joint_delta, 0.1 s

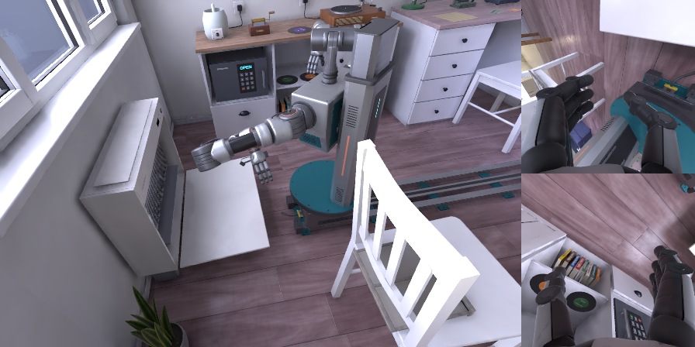R joints 13 106 1 124 112 -93 -57, 404 -518 670, 0 0 -100, 0 100 0, 126, tips 0 -75 145, 23 74 147, 0 74 147, -23 74 147. L joints 77 60 -111 129 -85 98 31, 185 319 436, -62 27 -73, 53 -55 -65, 44, tips 0 32 145, 23 -30 147, 0 -30 147, -23 -30 147. Torso joints 245. Base. Camera -482 1072 1376, 51 -54 -67, -77 -63 -8

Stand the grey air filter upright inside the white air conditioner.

R498501502500500500500500 L477559436517460489502501t500500500i500500500m500500500r500500500 B500500500
